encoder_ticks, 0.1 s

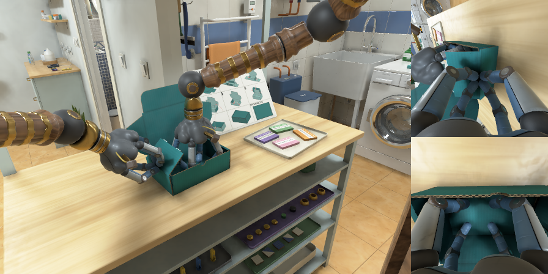R joints 33 53 -108 82 53 -71 15, 609 -76 881, 0 0 -100, 68 73 0, 69, tips 0 -45 178, 44 0 179, 0 44 179, -45 0 179. L joints 58 53 -115 85 103 -41 -30, 601 77 944, 4 -74 -68, -73 44 -52, 12, tips 0 15 174, 16 -1 173, 0 -16 173, -11 0 173. Torso joints 624. Base. Camera -68 329 1377, 75 -49 -44, -57 -82 -4
2422,2654,816,2986,2655,1242,2217,69,0,-45,178,44,0,179,0,44,179,-45,0,179,2707,2656,737,3020,3215,1585,1706,12,0,15,174,16,-1,173,0,-16,173,-11,0,173,624,0,0,2048

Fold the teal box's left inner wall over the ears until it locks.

2418,2650,816,2974,2657,1248,2210,70,0,-44,179,43,0,179,0,45,179,-44,0,179,2705,2655,739,3017,3216,1583,1705,29,0,24,179,25,0,179,0,-25,180,-26,0,180,623,0,0,2048
